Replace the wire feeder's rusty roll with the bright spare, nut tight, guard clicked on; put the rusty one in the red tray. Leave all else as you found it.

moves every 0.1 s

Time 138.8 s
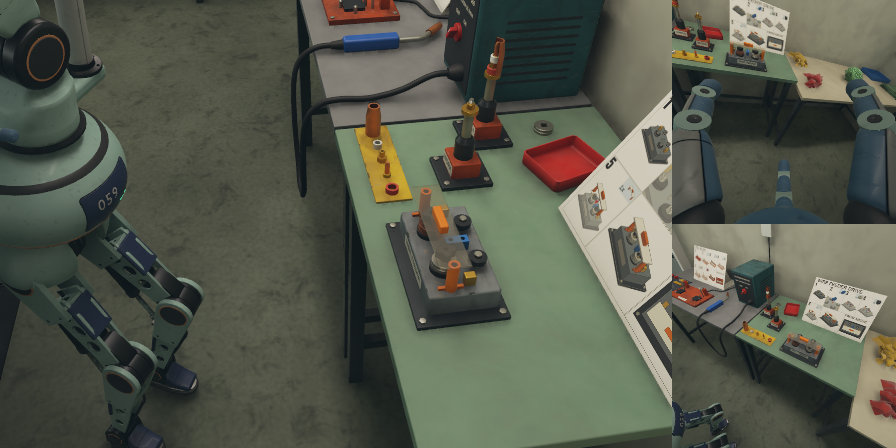C543 R387640423594529483476520405142t500418647i571541647m429541647e361554477

hold
B503501500
B512502500
B523505500
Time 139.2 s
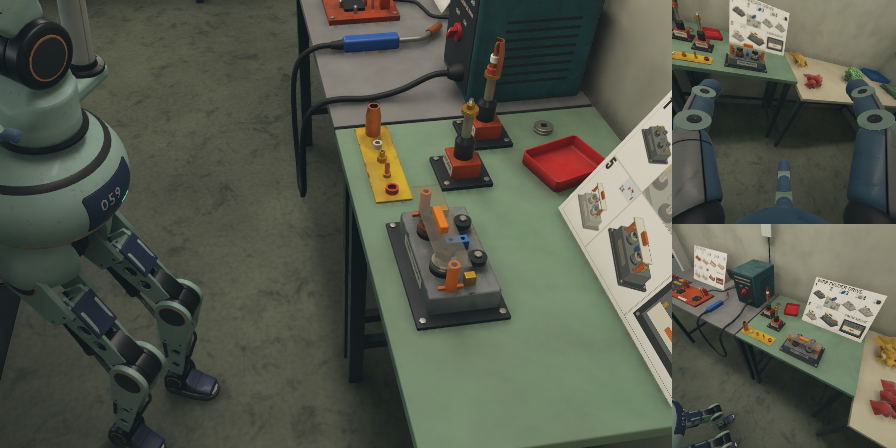C543 R389640423594529483477520405142t500418647i571541647m429541647e363554477

B534507500
B544509500
B552511500
B558512500
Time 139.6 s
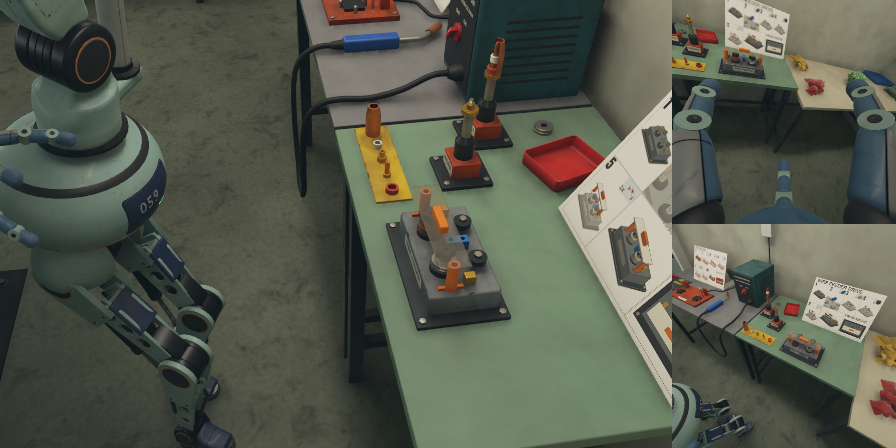C543 R411640420594529483477520405142t500418647i571541647m429541647e381554475

B561513500
B563513500
B562513500
B560513500
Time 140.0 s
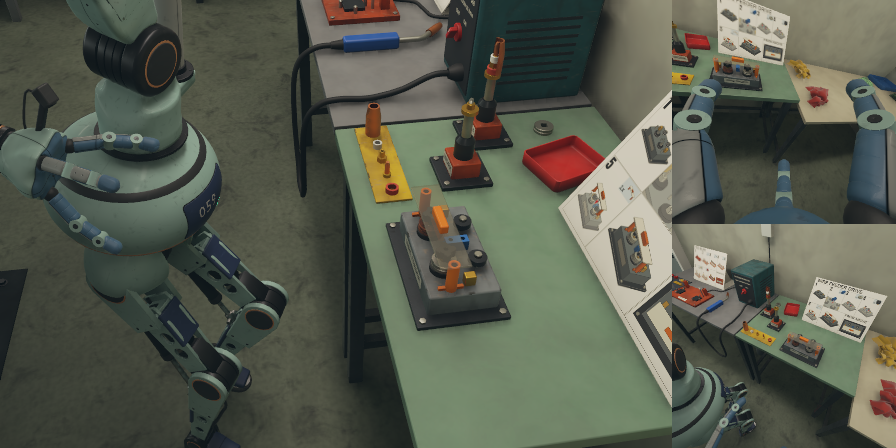C543 R439640417594529483476520405142t500418647i571541647m429541647e409554472

B556512500
B549510500
B539508500
B530506500
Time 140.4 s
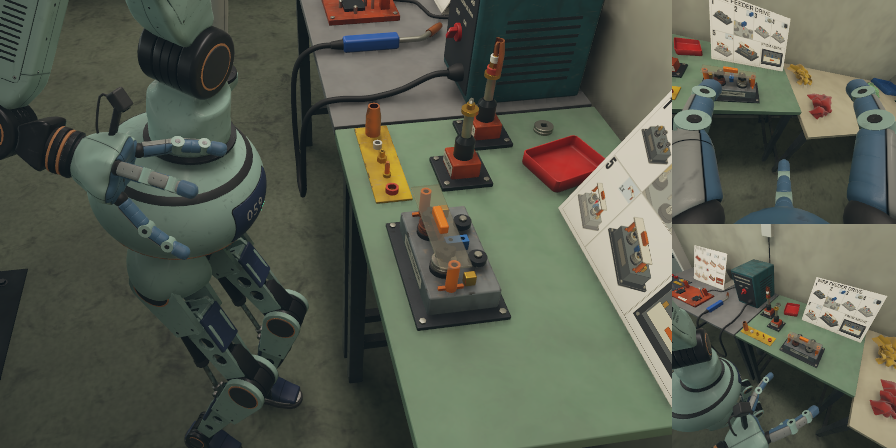C543 R458640415594529483476520405142t500418647i571541647m429541647e432554470

B519504500
B508502500
hold
hold
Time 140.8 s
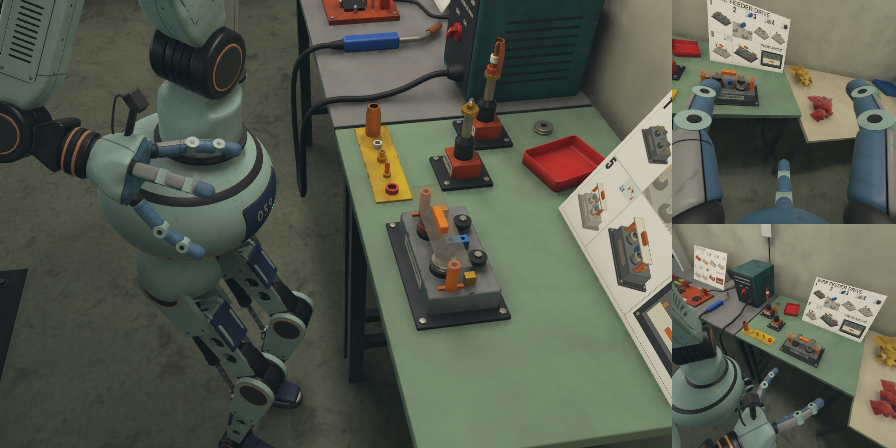C543 R463640415594529483476520405142t500418647i571541647m429541647e437554469

hold
hold
hold
hold
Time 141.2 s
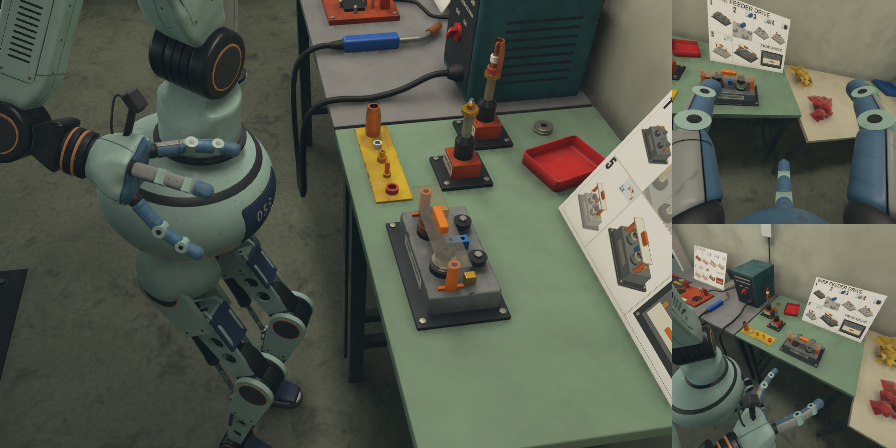C543 R463640415594529483476520405142t500418647i571541647m429541647e437554469

hold
hold
hold
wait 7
R510502504504501503500t500511500i491495500m509495500
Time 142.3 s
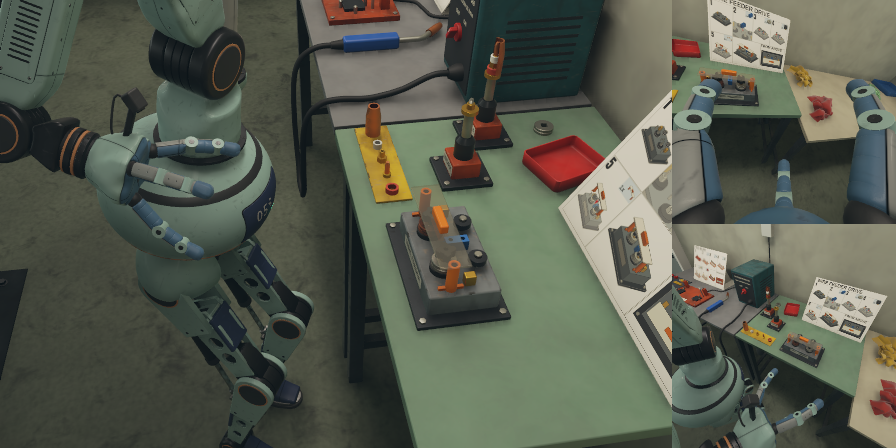C543 R463640415594529483476520405142t500418647i571541647m429541647e437554469

R522505508508503506500t500512500i490494500m510494500
R535507513512506510500t500511500i490495500m510495500
R545509517516508513500t500507499i491495499m509495499
R549511519517509514500t500506500i491495500m509495500
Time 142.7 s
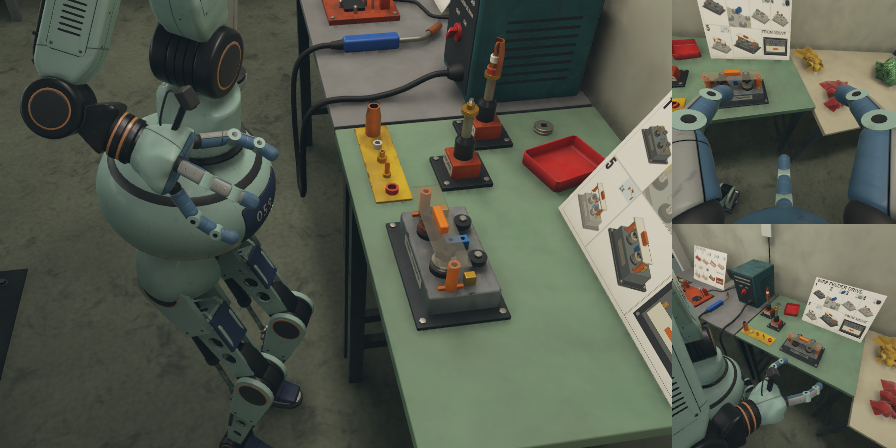C543 R477644420588545482466532412121t500431647i559534647m441534647e448550482

R549511518516510514500t500505500i491494500m509494500
R550511519516512514500t500506500i490494500m510494500
R550511520516513514500t500507500i490494500m510494500
R549513521515514514500t500508500i490495500m510494500
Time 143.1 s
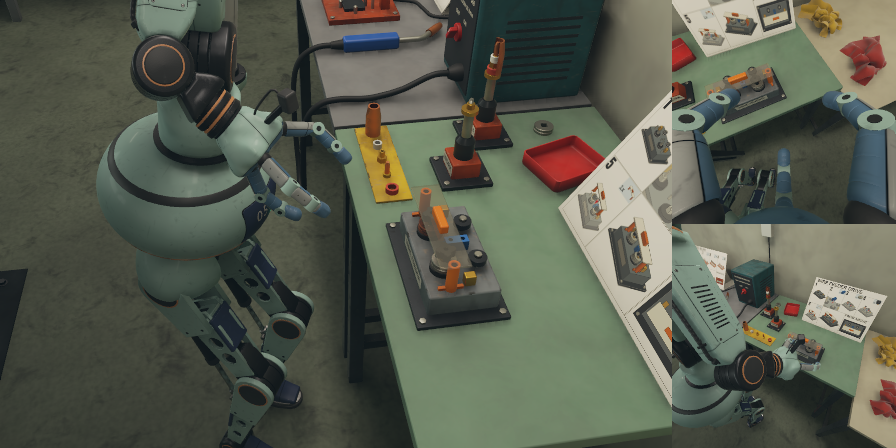C543 R496649427575564482447542427101t500438647i549528647m451528647e456547502

R546514521514514514500t500508500i490494500m510494500
R545514522513515514500t500508500i490494500m510494500
R544514521511515513500t500508500i490494500m510494500
R539513519509514511500t500508500i489494500m511494500
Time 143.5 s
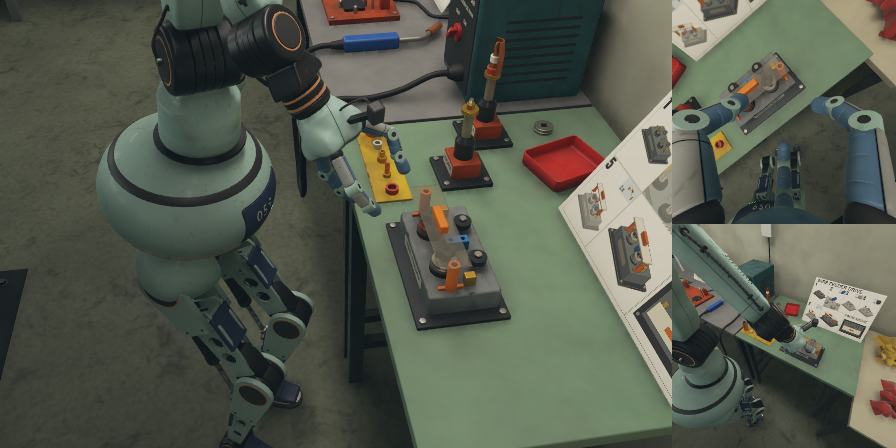C543 R517657438552584483422540452074t500449647i536521647m464521647e454547506

R536512517508513511500t500511500i490494500m510494500
R534512516507512510500t500512500i495497500m505497500
R534512517506513510500t500512500i496498500m504498500
R533511516506513510500t500512500
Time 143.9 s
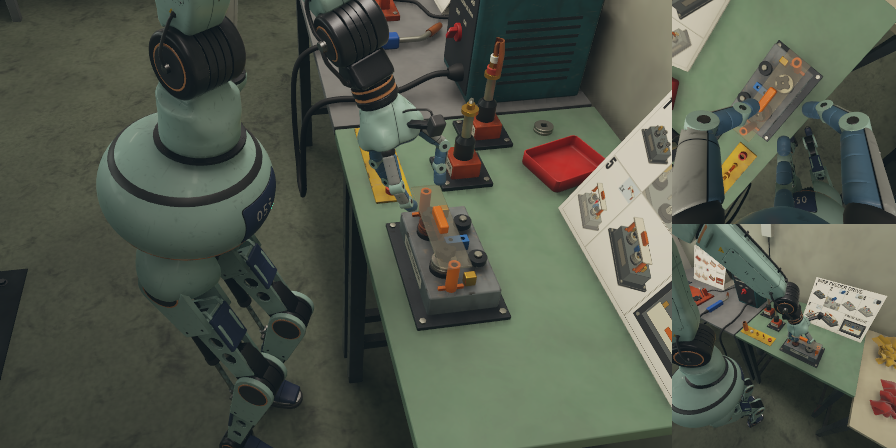C543 R532662446535592484409530472052t500462647i528516647m472516647e460548499

R525508512504511507500t500506498i489494496m511494496
R514505506502507504500t500503500i499499500m501500500
R505502503t500502500
hold
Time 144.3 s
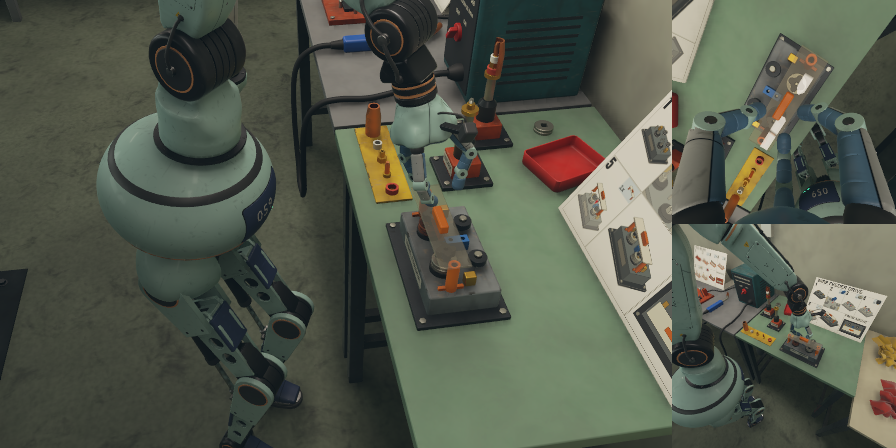C543 R539665450526595484404523483041t500469646i524514646m476514646e467550495

hold
Ri501501500
hold
hold
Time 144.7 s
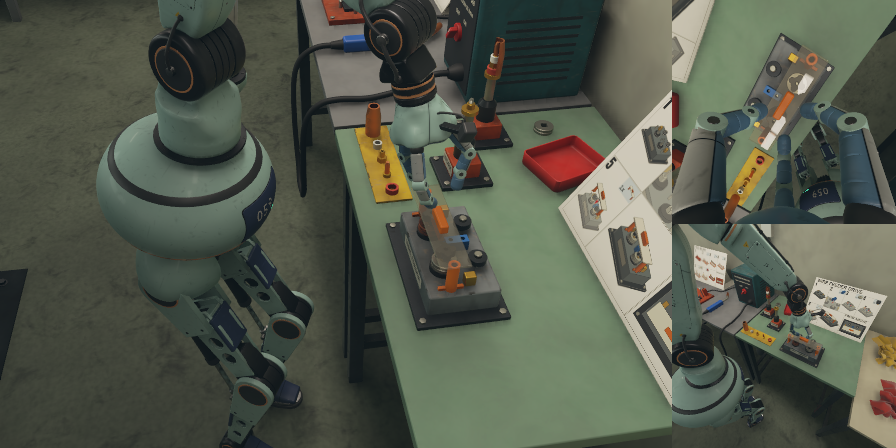C543 R539665450526595485404524483044t500470647i526515647m474515647e466550495

R501504499502500504500t500503500i496498499m504497499
R503509498505500509500t500513496i483490493m516490493
R505515497509500514500t500505499i494496498m507496498
R505518497510500516500t500515494i482490491m518490491
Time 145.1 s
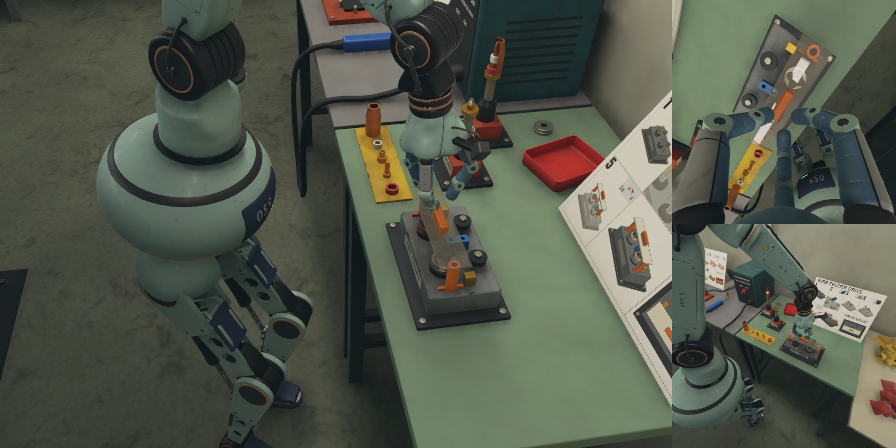C543 R540670449511599494402510484022t500478645i516509643m484509643e474552491

R504521497508501513500t500495502i507504503m493504503
R503521498504501508500
R501517500502500504500
R500511500
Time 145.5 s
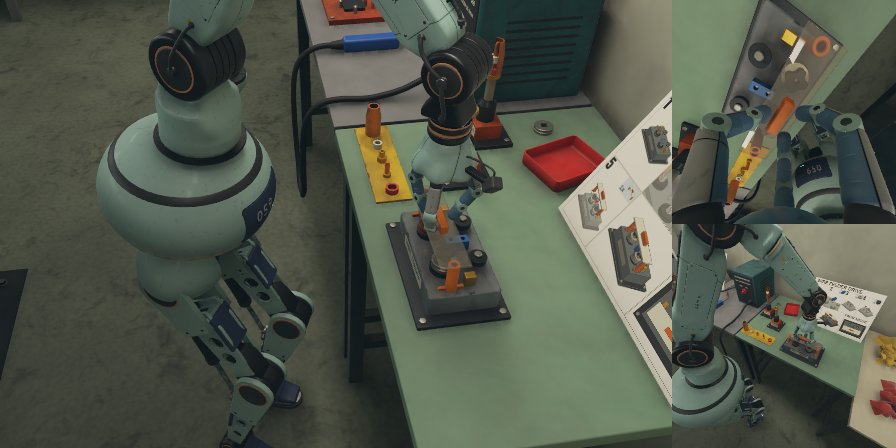C543 R541678449500600500401500485034t500474646i521512646m479512646e485558484

R500506500i502501501m498501501
hold
hold
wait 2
Rt500511500i490494500m510495500
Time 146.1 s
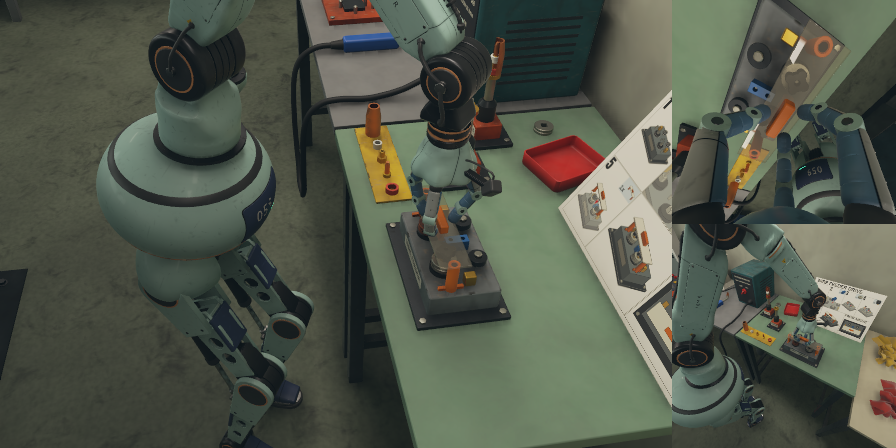C543 R541679449500600500401500485036t500474646i522513646m478513646e486559484

hold
Rt500511500i490494500m510494500
Rt500505497i493496496m507496496
Rt500511493i486492490m513492491
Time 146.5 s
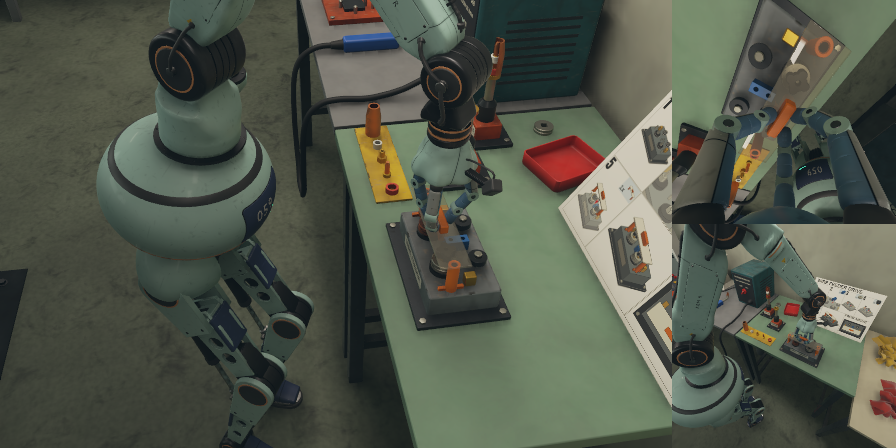C543 R541679449500600500401500485018t500482647i514509647m486509647e485558484

Rt500517489i480488484m519488485
Ri485489489m515489489
Rt500520490i489489492m512489492
Ri491488494m510489493
Rm510488493
R499499500t500519490i492487493
hold
Rt500519490i492487492m509487492
hold
R500497500i493486492m508487492
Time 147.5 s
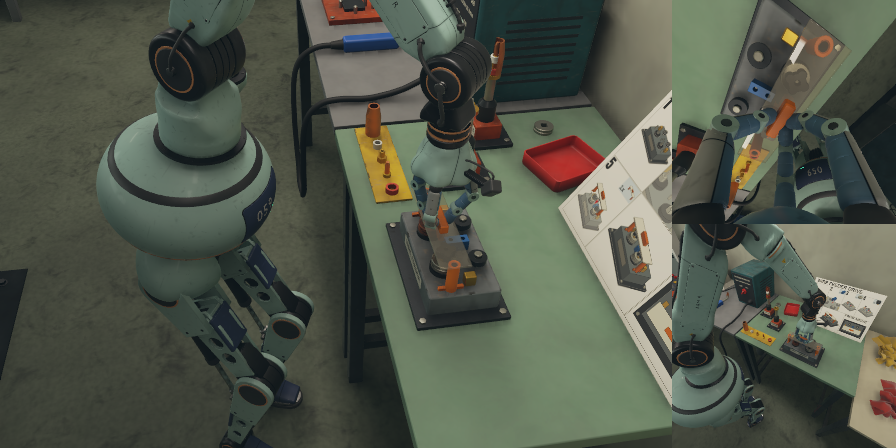C543 R541679449500600500401500485009t500482646i507506643m493506643e485559484

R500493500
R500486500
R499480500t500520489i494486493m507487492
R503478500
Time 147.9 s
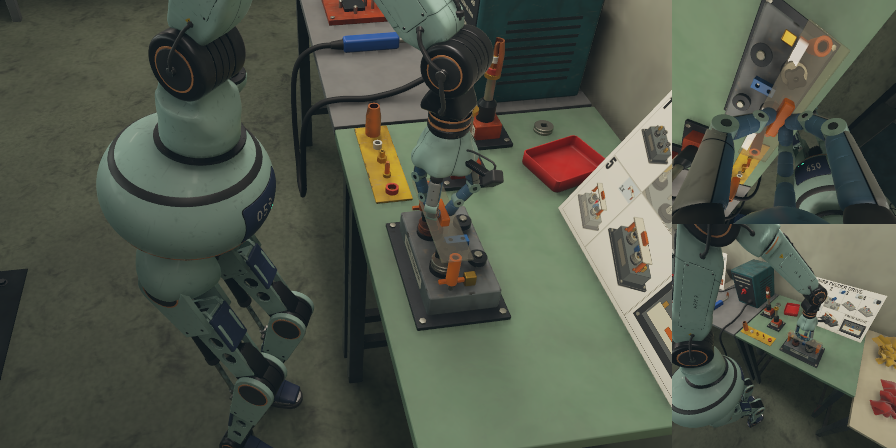C543 R541673449500600500401500485008t500482646i506506642m494506642e483557485

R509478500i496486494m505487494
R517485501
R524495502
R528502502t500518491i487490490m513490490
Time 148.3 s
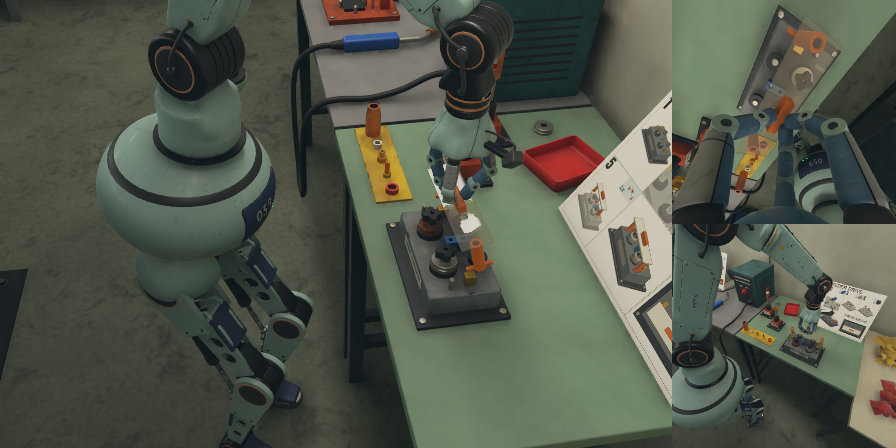C543 R546667449500600500401500485007t500482646i507506643m494506642e484557486

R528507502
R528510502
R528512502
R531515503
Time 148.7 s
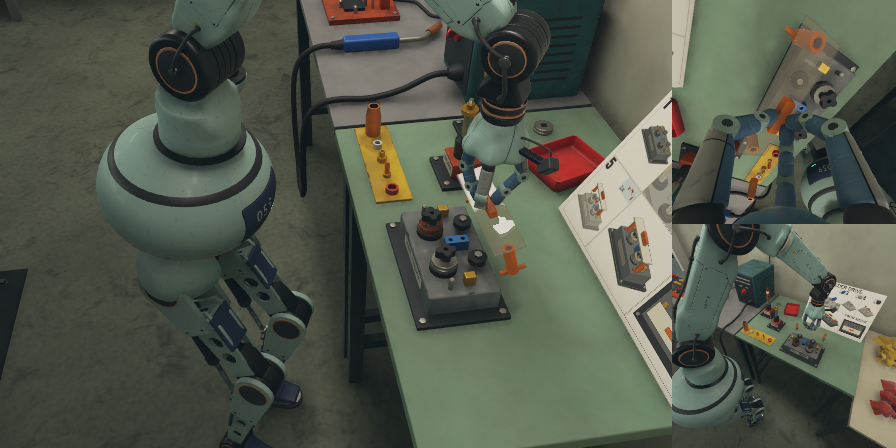C543 R560671450499600500401499485007t500484645i506507643m494507643e494563483

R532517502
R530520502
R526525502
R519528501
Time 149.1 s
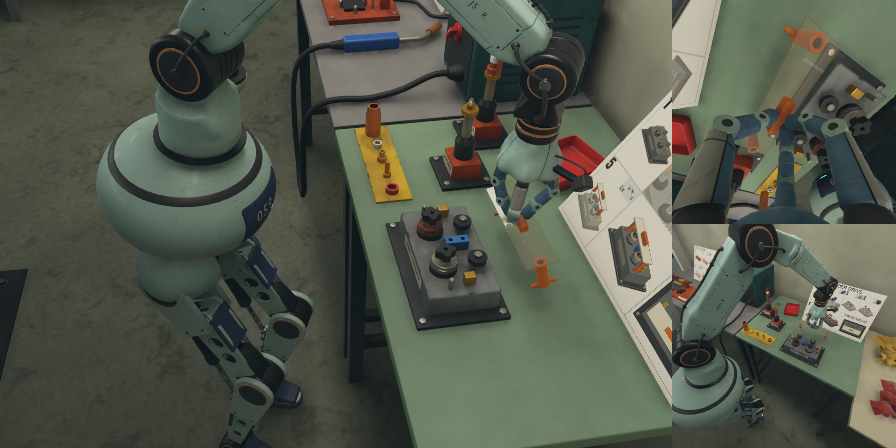C543 R573680451499600500401499485007t500484645i506507643m494507643e505573480

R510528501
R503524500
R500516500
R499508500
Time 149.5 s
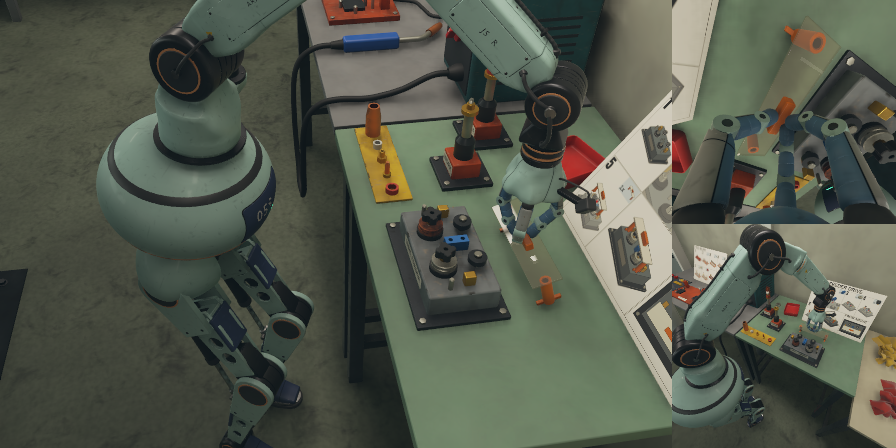C543 R576689452500600500401500485007t500484645i506507642m494507642e510578479

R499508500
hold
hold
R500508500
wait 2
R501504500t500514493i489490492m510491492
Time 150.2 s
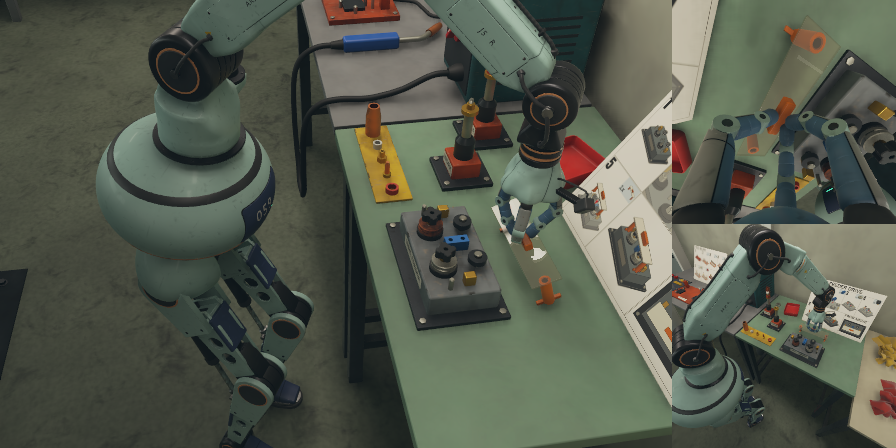C543 R576689452501600500401501485007t500484645i506507642m495507642e510577479

R501501500t500505497i499496498m500496498
R503500501t500495501i511503503m488503503
R505501501t500491501i516505504m484505504
R506501501t500491502m484505505
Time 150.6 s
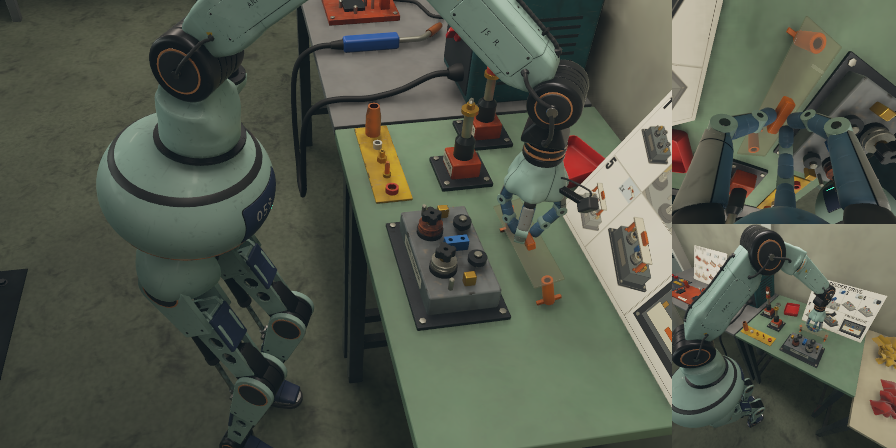C543 R577689452500600500401500485018t500480646i512509644m488509644e510578479

R507502501t500493501i511504503m489504503
R507502501t500498500i504502501m496502501
R507502501
R506502501
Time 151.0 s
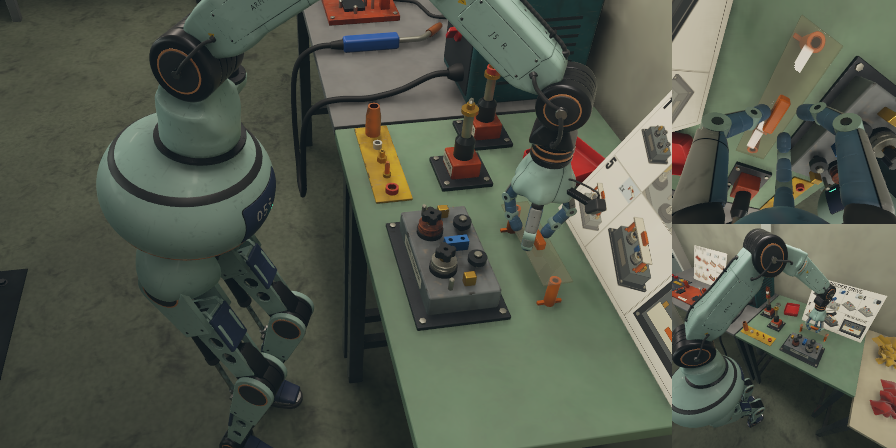C543 R580690452500600500401500485035t500474646i522512647m478513647e512580479

R504502501t500501500
R502501501
hold
hold
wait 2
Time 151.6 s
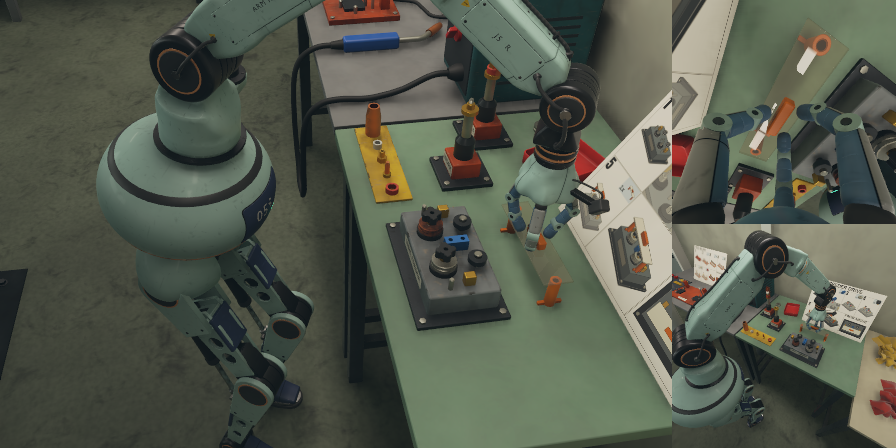C543 R582691453500600500401500485035t500475646i522512647m478513647e513581479

R499490500t500497500i502502500m498501500
R498480500500500499500
R491477502498502495500i502501500
R482477504496504490500
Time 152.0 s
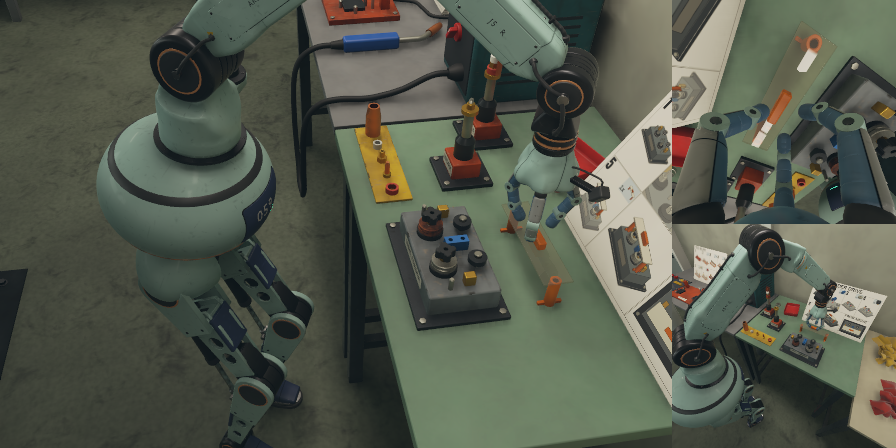C543 R580684453503600499401503486039t500472646i524514647m476514647e508576481

R471476506495507485500
R463476508494509482500
R458480508496509486500
R457487508499509492500
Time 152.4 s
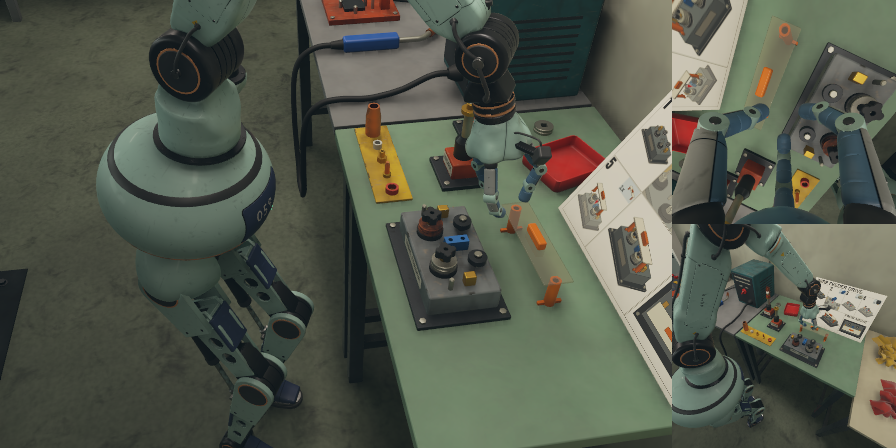C543 R565674456526596489403526497040t500472646i524514647m476514647e487558488

R460499507503509503500
R462509506507509512500
R465514505509508516500
R469517504509507517500
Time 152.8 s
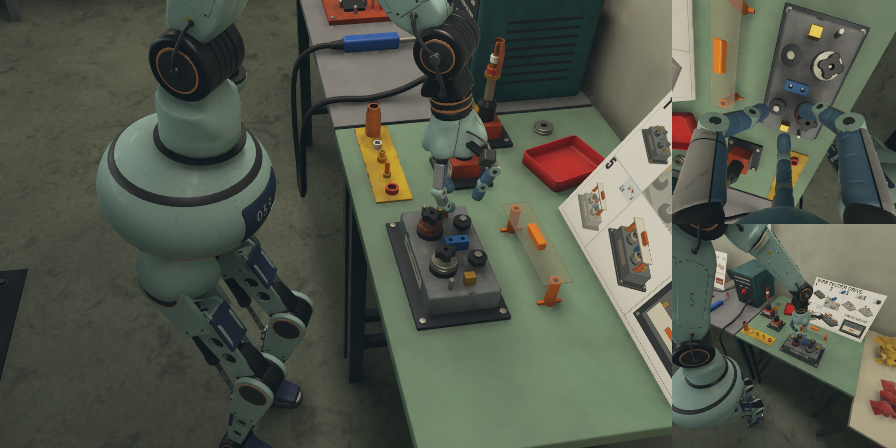C543 R548676458514599494402515512040t500472646i524514647m476514647e481555490

R477520503506506513500
R487522501503503508500
R495518501502501504500
R499512500
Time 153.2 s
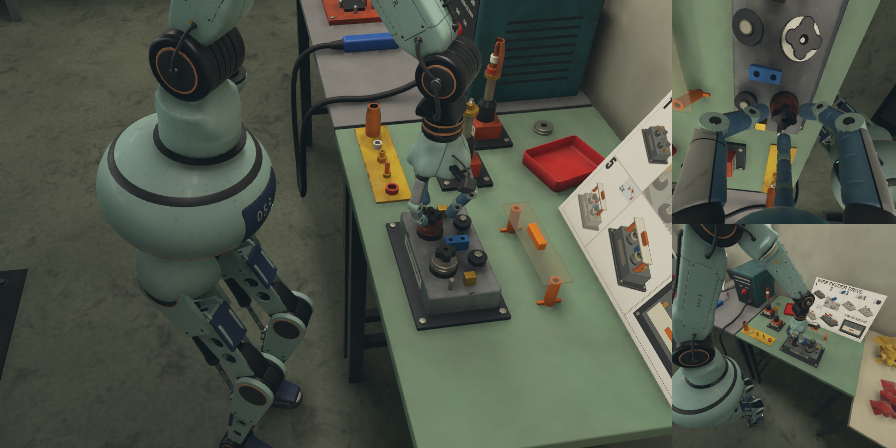C543 R541684459501600500402501518040t500472646i524514647m476514647e487558486

R500506500
hold
hold
hold
Rt500510500i495498500m505497500
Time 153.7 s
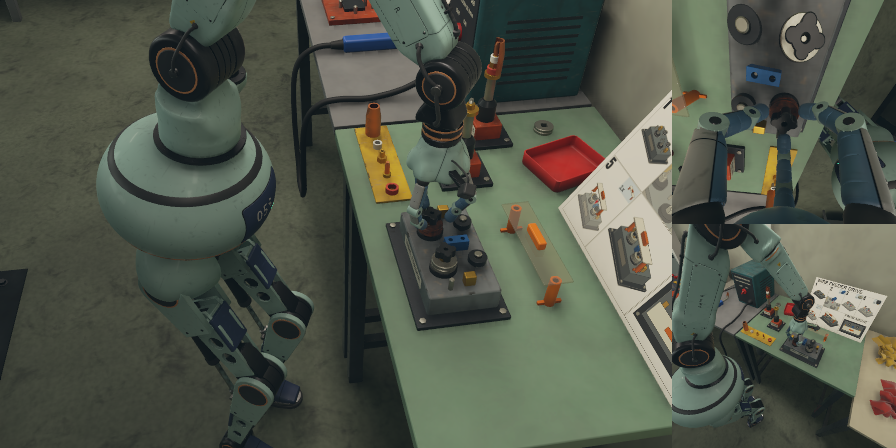C543 R541686459500600500402500518040t500472646i524514647m476514647e488559486

hold
R500500500500499500500t500505500i495497500
Ri495497500m505497500
R499500500500497501500t500501500i498498500m502499500
